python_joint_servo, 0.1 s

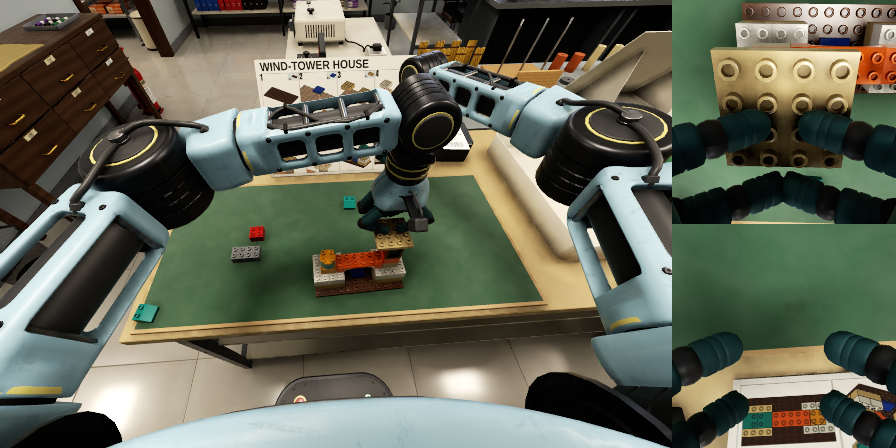R joints 95 24 -103 53 100 -84 -58, 616 -205 99, 0 0 -100, 7 100 0, 37, tips 19 -27 111, 19 26 111, -19 27 111, -19 -27 111. L joints 92 -7 -84 80 91 -96 -1, 388 -123 154, -1 1 -100, -4 100 1, 12, tips 19 14 109, 19 -14 109, -19 -6 107, -19 5 107. Torso joints 644. Base. Head -4 54. Camera 127 -7 534, 58 -4 -81, -7 -100 0
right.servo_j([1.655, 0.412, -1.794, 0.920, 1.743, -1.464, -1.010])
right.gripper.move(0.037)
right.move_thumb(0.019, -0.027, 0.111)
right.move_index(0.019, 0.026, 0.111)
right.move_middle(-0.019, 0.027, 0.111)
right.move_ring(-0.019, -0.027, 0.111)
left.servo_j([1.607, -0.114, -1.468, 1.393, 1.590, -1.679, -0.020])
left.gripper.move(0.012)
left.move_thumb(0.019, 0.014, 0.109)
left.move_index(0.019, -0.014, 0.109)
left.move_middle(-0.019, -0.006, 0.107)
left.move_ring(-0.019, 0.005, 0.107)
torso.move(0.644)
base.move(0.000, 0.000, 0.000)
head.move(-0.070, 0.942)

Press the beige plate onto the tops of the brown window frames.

right.servo_j([1.655, 0.411, -1.794, 0.919, 1.743, -1.464, -1.010])
right.move_index(0.019, 0.026, 0.110)
right.move_ring(-0.019, -0.026, 0.111)
left.servo_j([1.583, -0.146, -1.495, 1.363, 1.565, -1.636, -0.023])
left.gripper.move(0.000)
left.move_thumb(0.019, 0.006, 0.103)
left.move_index(0.019, -0.001, 0.099)
left.move_middle(-0.019, 0.003, 0.101)
left.move_ring(-0.019, -0.003, 0.101)
